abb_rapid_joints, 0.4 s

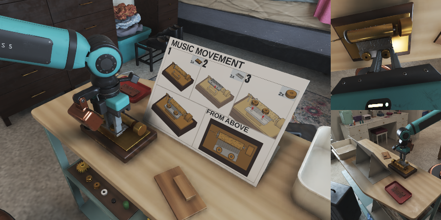R joints 15 5 107 0 68 152, 664 -163 839, 0 0 -100, 23 -97 0, 23. Camera 443 -643 1304, 52 59 -62, 75 -66 1
MoveAbsJ [15.0,4.9,107.1,-0.1,67.8,151.9], vmax, fine, tool0;
g_MoveTo 23.4;

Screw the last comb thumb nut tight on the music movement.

MoveAbsJ [15.0,5.0,107.0,-0.1,67.9,167.3], vmax, fine, tool0;
g_MoveTo 0.4;
